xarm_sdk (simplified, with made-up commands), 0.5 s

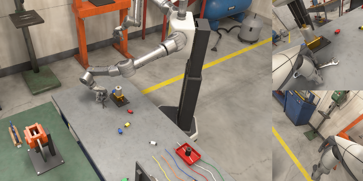R 561 -208 219, 0 0 -100, 85 -53 0, 32, tips 14 18 123, 17 84 124, 7 47 80, -10 43 71. L 596 395 3, -5 27 -96, 86 50 9, 11, tips 16 -31 122, 18 -69 122, 7 -47 80, -11 -44 71. Base. Camera 241 1811 1299, 5 -77 -63, -100 -9 3
right.set_servo_cartesian([561.0, -208.0, 219.1, -179.7, -0.1, 57.8])
right.set_gripper_position(260)
right.move_thumb(14.2, 17.7, 123.0)
right.move_index(16.5, 83.8, 124.4)
right.move_middle(6.8, 47.3, 80.4)
right.move_ring(-10.5, 43.3, 71.3)
left.set_servo_cartesian([596.1, 394.6, 3.3, 174.5, -14.9, 121.8])
left.set_gripper_position(91)
left.move_thumb(16.4, -30.8, 122.1)
left.move_index(18.2, -69.4, 122.4)
left.move_middle(6.8, -46.9, 80.2)
left.move_ring(-10.8, -43.5, 71.4)
base.move(0.0, 0.0, 0.0)

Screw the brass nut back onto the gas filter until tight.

right.set_servo_cartesian([561.3, -207.7, 219.1, -179.7, 0.0, 57.8])
right.set_gripper_position(261)
right.move_thumb(13.9, 17.5, 123.0)
right.move_index(15.7, 83.7, 124.4)
right.move_middle(6.8, 47.3, 80.5)
right.move_ring(-10.5, 43.3, 71.4)
left.set_servo_cartesian([596.6, 394.7, 0.5, 174.3, -14.9, 121.8])
left.set_gripper_position(0)
left.move_thumb(18.2, -40.4, 122.1)
left.move_index(18.5, -63.8, 123.2)
left.move_middle(7.0, -46.5, 80.4)
left.move_ring(-10.8, -43.7, 70.9)
